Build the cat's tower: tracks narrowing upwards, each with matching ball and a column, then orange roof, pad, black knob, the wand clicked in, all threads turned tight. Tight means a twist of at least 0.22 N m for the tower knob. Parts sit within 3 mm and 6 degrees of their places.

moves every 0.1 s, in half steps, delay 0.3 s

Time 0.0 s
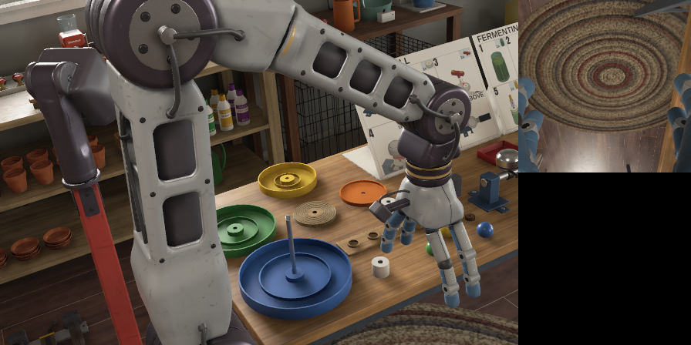C528 R544639434500600500457500590126t518426647i518574647m482574647r482426647e469531398

hold
B500502505
B500507517
B500513533
B500520549
B501525562
B502528571
B504529574
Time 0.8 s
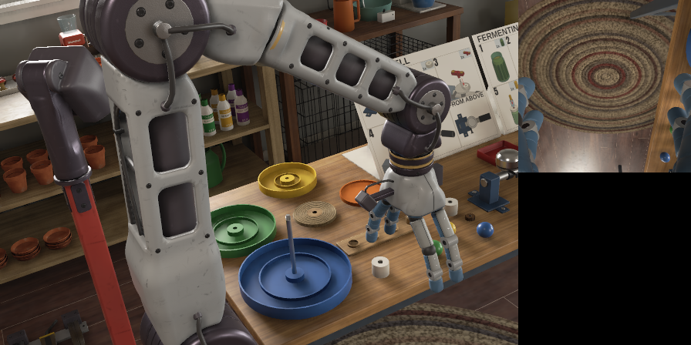C528 R538639445500600500451500587126t518426647i518574647m482574647r482426647e466531403

B505529573
B506527567
B506522557
B506516543
B504509527
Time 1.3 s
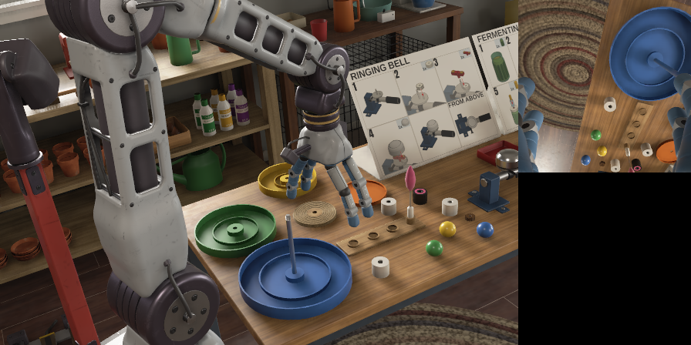C528 R512640486500600500433500574126t518426647i518574647m482574647r482426647e450531430

hold
hold
hold
hold
hold
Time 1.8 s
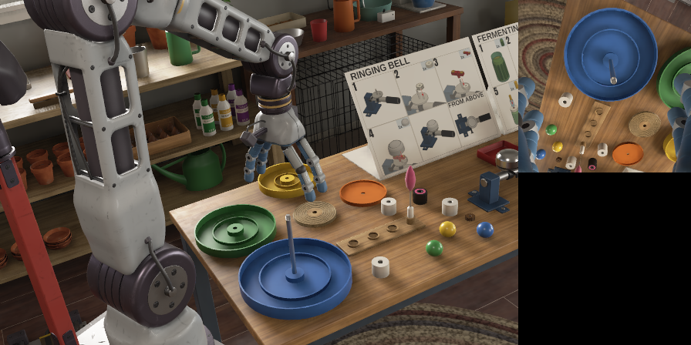C528 R494639508500600500424500565126t518426647i518574647m482574647r482426647e440531444

hold
R500498500
Re495514493
Re490524488
R500500500e488532488
Re487534485
Re488540488
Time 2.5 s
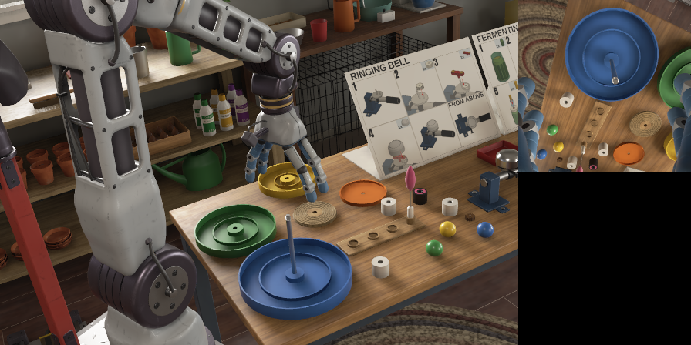C528 R494639507500600500424500565126t518426647i518574647m482574647r482426647e440532444

Re488544488
Re488544488
R500500500e490542488
Re493536492
Re495530493
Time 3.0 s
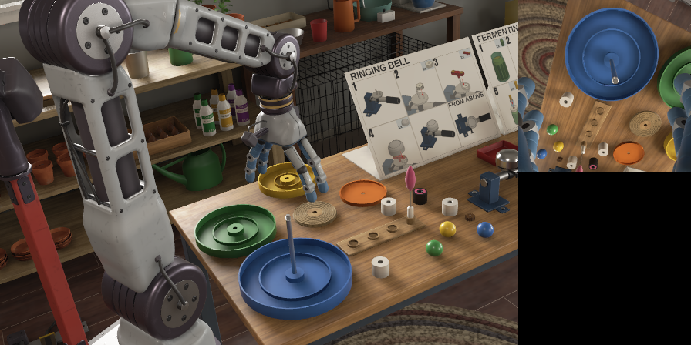C528 R494639507500600500424500565126t518426647i518574647m482574647r482426647e437541440

R500502500e497524496
Re499516497
hold
hold
hold
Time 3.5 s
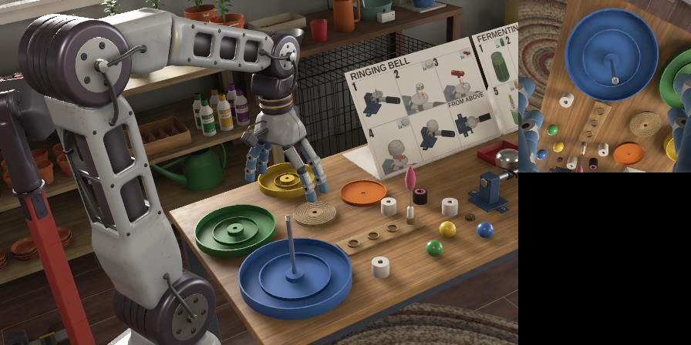C528 R494639507500600500424500565126t518426647i518574647m482574647r482426647e435550438

R502502501
R512504503500502500500t500504500i500496500m500496500r500504500
R523506507500506500500t500507500i500493500m500493500r500507500
R538510510500508500500t500510500i500490500m500490500r500510500
R550512511500510500500t500510500i500490500m500490500r500510500
R564516516500512500500t500509500i500490500m500490500r500510500
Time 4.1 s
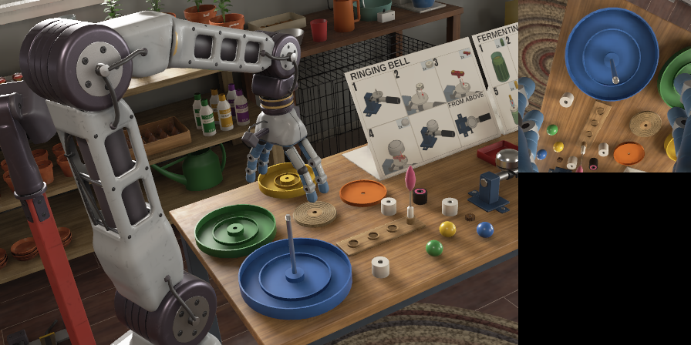C528 R495640507500600500424500565126t518427647i518573647m482573647r482427647e435551439

R573518520500516500500t500507500i500490500m500490500r500510500
R577520520500516500500t500505500i500489500m500489500r500511500
R577520520499516497500t500505500i500489500m500489500r500511500
R577520520499516497500t500506500i500489500m500489500r500511500
R577520520501516498500t500507500i500489500m500489500r500511500
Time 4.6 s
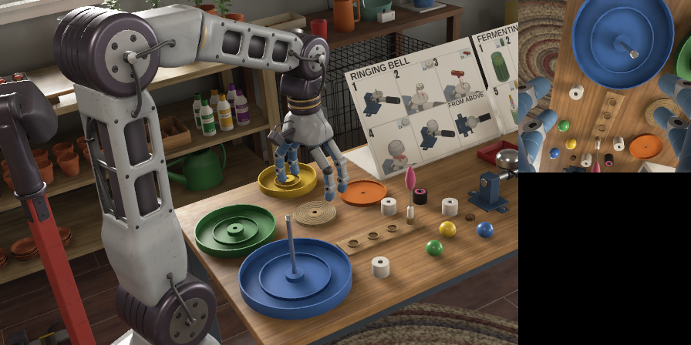C528 R509643511499600500431499572099t518442647i518557647m482557647r482443647e444550448

R578520518501516498500t500508500i500489500m500489500r500511500
R577518520501516498500t500508500i500489500m500489500r500511500
R577518520500516500500t500509500i500488500m500488500r500512500
R577520520500516500500t500509500i500488500m500488500r500512500
R577520520500516500500t500509500i500495500m500495500r500505500
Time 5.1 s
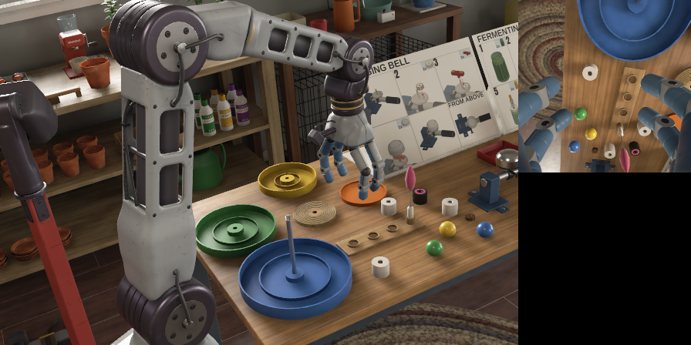C528 R528648516500600500442500581073t518452647i518541647m482541647r482459647e459553460

R577520520501516498500t500510500i500495500m500495500r500505500
R577518520501516498500t500510500i500497500m500497500r500503500
R577518520499516497500t500501499i500497499m500497499r500503499
R577520520499516497500t500509498i500485496m500485496r500515496
R577520520500518500500t500502500i500499500m500499500r500501500
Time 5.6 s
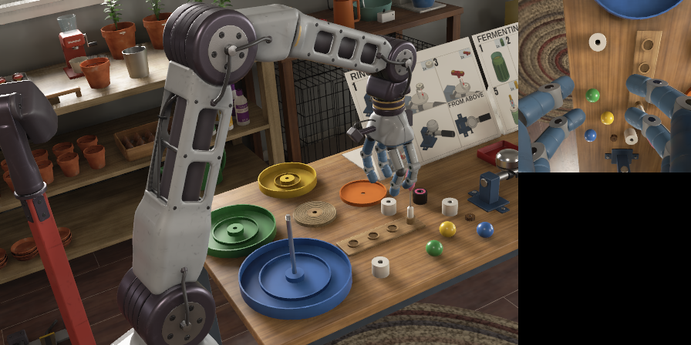C528 R548653521499600500454500589047t518466647i518528647m482528647r482472647e476559470

R578522518500516500500t500504501
R575524519501516498500t500501501
R573530518501516498500
R569536518501514498500
R565546516500514500500
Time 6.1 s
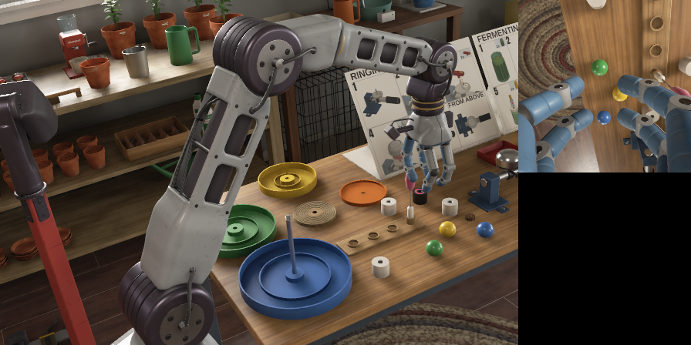C528 R566657526499600500466500594030t518474646i518520646m482520646r482480646e492568477

R559552516500512500500
R557560515501512498500
R554558513501512498500
R552556512501510498500
R548552512500510500500
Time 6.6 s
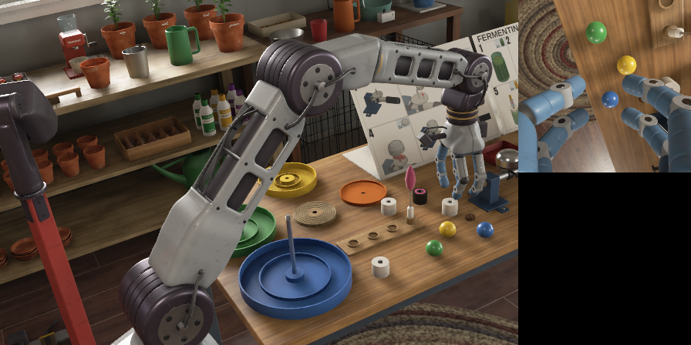C528 R585668531499600500480500598034t518475647i518525647m482525647r482475647e507582484

R539544510501508498500
R531536509501506498500
R523524507501504498500
R518518504500504500500
R508510502
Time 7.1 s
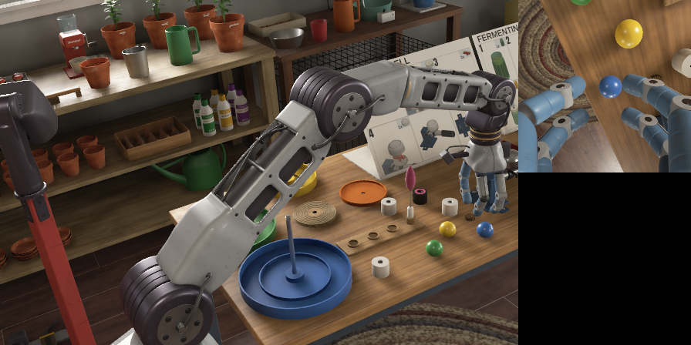C528 R596680534499600500488500599034t518475647i518525647m482525647r482475647e518596489

hold
hold
hold
R499518506
R497536510
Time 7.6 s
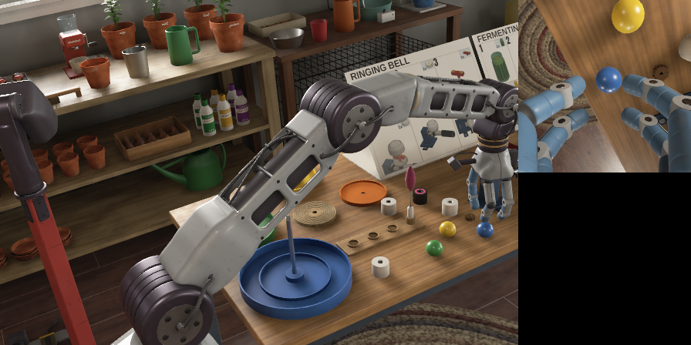C528 R601685535500600500491500600034t518475647i518525647m482525647r482475647e521601490

R496554509
R498552504t500503500i500498500m500498500r500502500
R499542502t500506500i500494500m500494500r500506500
R500526500
R500510500t500506500i500494500m500494500r500506500
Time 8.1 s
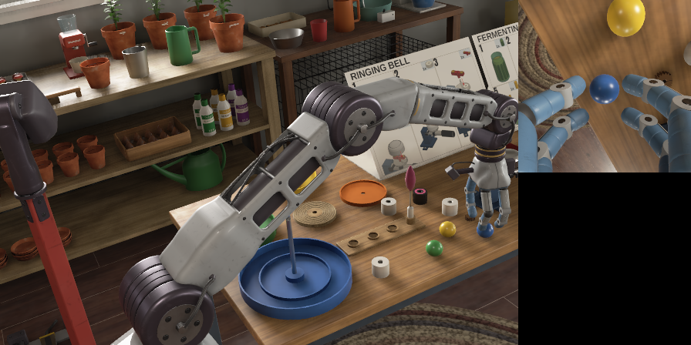C528 R600692537500600500491500600034t518475647i518525647m482525647r482475647e522603491

Rt500506500i500494500m500494500r500506500
R500500500t500506500i500494500m500494500r500506500
Rt500506500i500494500m500494500r500506500
Rt500503498i500496498m500495498r500504498
R500502500t500507496i500490495m500489495r500510495
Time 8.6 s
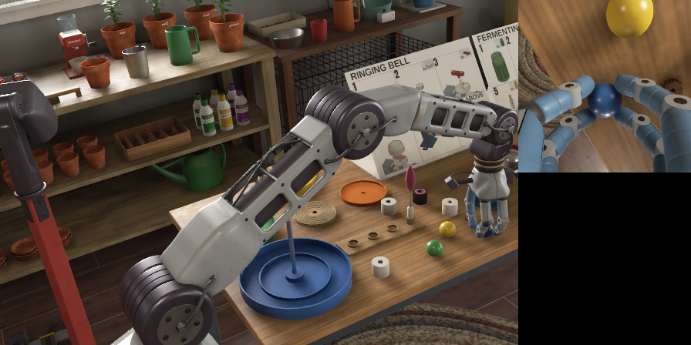C528 R601698537500600500491500600017t518484647i518517647m482517647r482483647e523606492

Rt500511494i500484492m500483492r500516492
Ri500484493r500517493
hold
hold
R489476499500502500500
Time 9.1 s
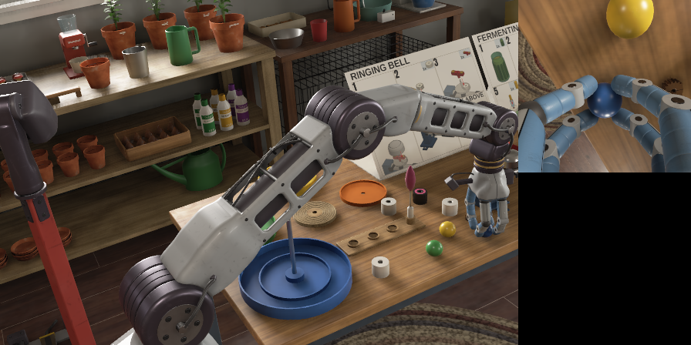C528 R600698537500600500491500600012t519486646i518514646m482514646r482486646e523605492

R473450500499504502500
R441428498500510504500
R411426494499516506500
R390420493499520506500
R383424494500520509500
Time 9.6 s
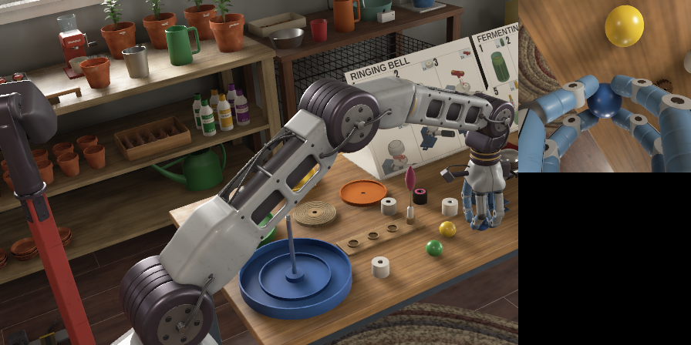C528 R598693537500600500493500600010t519487645i518514646m482514646r482486646e521602491

R378434494500522509500
R375446492500524509500
R368460493502524510500
R365470489502524510500
R364476491502524510500
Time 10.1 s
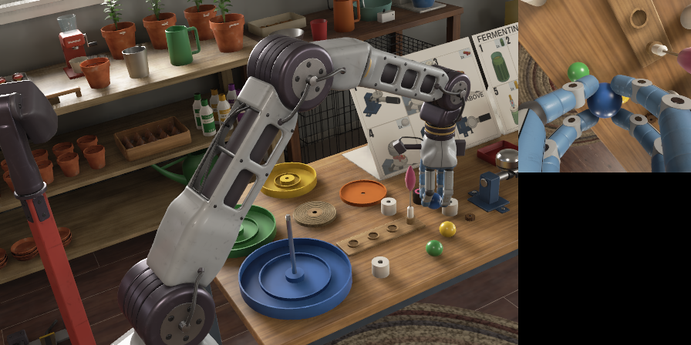C528 R568674535494600501511500599010t519487645i518514646m482514646r482486646e502578485

R363476493502524510500
R363476493502524510500
R361476492504524511500
R362478490504526511500
R364478491504526511500
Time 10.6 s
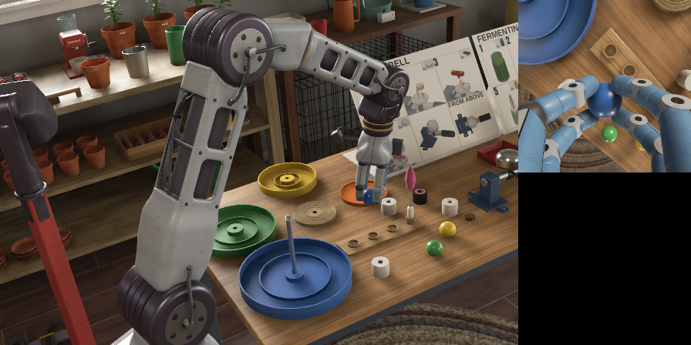C528 R538667533488599504530499595010t519487645i518514646m482514646r482486646e480562476

R366484492504524511500t499509497i501485494m501484493r501516493
R368496493505524509500
R381530493505520507500
R401568494504518506500
R422592495504514506500
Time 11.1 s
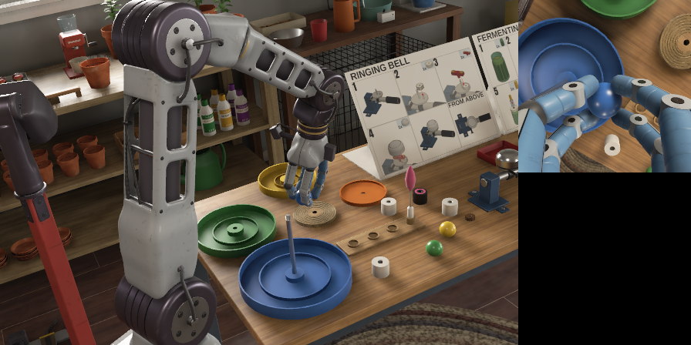C528 R500661530482598511552500586010t519487646i518514646m482514646r482486646e458553463

R437596496502512505500
R454578498503508504500
R468554498501506503500
R484526497
hold
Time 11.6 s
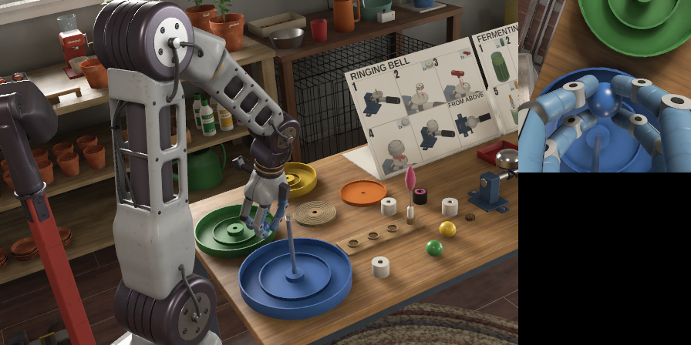C528 R479677529480597516562500578010t519487646i518514646m482514646r482486646e452552462

Ri501486494m501484493r501516493
Ri501486494m501484493r501516493
R502502501i501486494m501484493r501516493
R504514500i501486494m501484493r501516493
R506528496i501486494m501484493r501516493
R504538495i501486494m501484493r501516493
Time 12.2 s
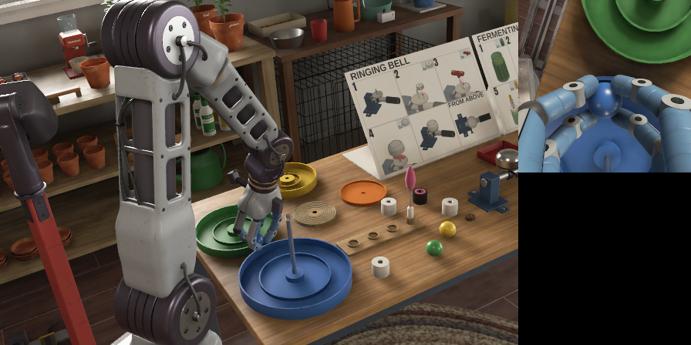C528 R475685528479596517564500577010t519487646i518514646m482514646r482486646e454553465

R504540497t499507497i501489496m501488495r501512495
R500532500t500502499i500496499m500496499r500504499
R500520500t500499500i500501500m500501500r500499500
R500508500
R500504500t500499500m500501500
